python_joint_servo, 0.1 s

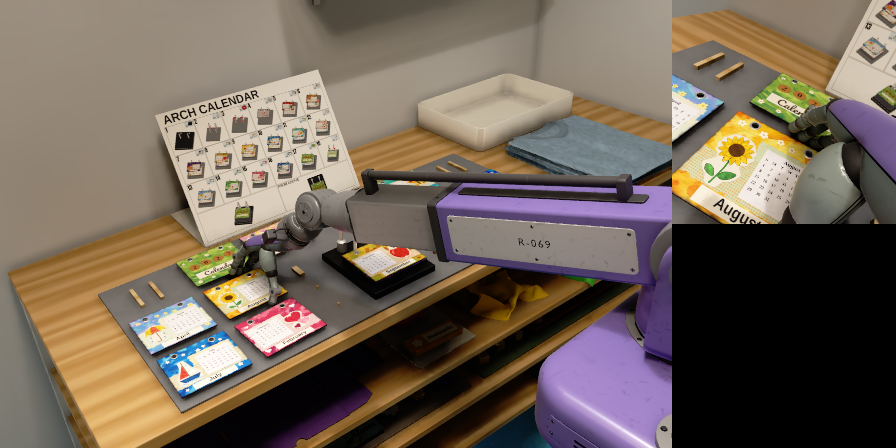R joints -13 77 145 18 -35 6, 757 226 24, 2 36 -93, 100 4 4, 93, tips 15 -16 118, 21 110 115, 4 111 120, -12 112 116, -28 107 94. Torso joints 687. Base. Camera -208 730 785, 69 -51 -51, -62 -78 -6
arm.servo_j([-0.222, 1.337, 0.145, 0.306, -0.612, 0.113])
arm.gripper.move(0.093)
arm.move_thumb(0.015, -0.016, 0.118)
arm.move_index(0.021, 0.110, 0.115)
arm.move_middle(0.004, 0.111, 0.120)
arm.move_ring(-0.012, 0.112, 0.116)
arm.move_little(-0.028, 0.107, 0.094)
torso.move(0.687)
base.move(0.000, 0.000, 0.000)

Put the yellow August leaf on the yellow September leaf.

arm.servo_j([-0.222, 1.331, 0.146, 0.307, -0.606, 0.111])
arm.move_index(0.021, 0.110, 0.116)
arm.move_little(-0.028, 0.107, 0.095)
